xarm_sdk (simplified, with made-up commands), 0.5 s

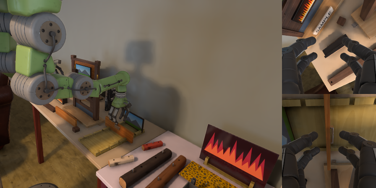R 517 -96 97, 0 0 -100, -100 0 0, 41, tips 18 -29 146, 18 28 147, -18 28 147, -18 -28 147. L 449 523 195, 53 -1 -85, -57 -75 -35, 51, tips 19 34 147, 18 -34 147, -18 -33 146, -18 34 147. Base. Camera -129 -805 627, 71 61 -35, 68 -73 11
right.set_servo_cartesian([517.5, -96.4, 97.2, 180.0, -0.1, -89.7])
right.set_gripper_position(277)
right.move_thumb(18.4, -28.7, 146.4)
right.move_index(18.4, 28.4, 146.8)
right.move_middle(-18.4, 28.4, 146.8)
right.move_ring(-18.4, -28.4, 146.8)
left.set_servo_cartesian([448.7, 523.4, 194.8, -157.5, -23.6, -46.6])
left.set_gripper_position(345)
left.move_thumb(18.6, 33.5, 146.9)
left.move_index(18.4, -33.6, 146.8)
left.move_middle(-18.4, -33.2, 146.4)
left.move_ring(-18.4, 33.5, 146.7)
base.move(0.0, 0.0, 0.0)

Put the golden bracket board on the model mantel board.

right.set_servo_cartesian([516.0, -97.9, 73.5, 180.4, -0.2, -89.8])
right.set_gripper_position(211)
right.move_thumb(18.4, -24.1, 146.2)
right.move_index(18.4, 21.3, 145.5)
right.move_middle(-18.4, 21.3, 145.5)
right.move_ring(-18.4, -21.3, 145.5)
left.set_servo_cartesian([448.6, 523.2, 194.9, -157.5, -23.5, -46.6])
left.set_gripper_position(346)
left.move_thumb(18.6, 33.6, 146.9)
left.move_index(18.4, -34.2, 146.9)
left.move_middle(-18.4, -33.8, 146.3)
left.move_ring(-18.4, 33.7, 146.6)
base.move(-0.1, -0.2, 0.0)
